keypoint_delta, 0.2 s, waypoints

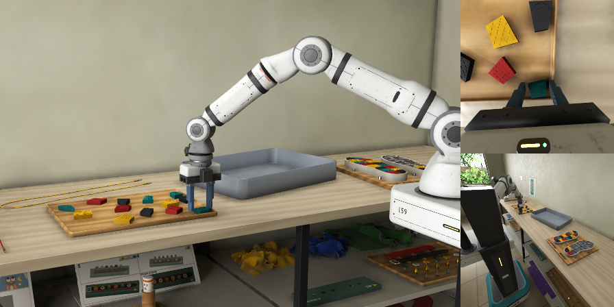R -82 465 1629, -1 100 0, 85 1 52, 49. Base. Camera 492, 0 19 98, 100 -1 0

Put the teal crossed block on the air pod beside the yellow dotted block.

R500500500513499508487499492 B500500500
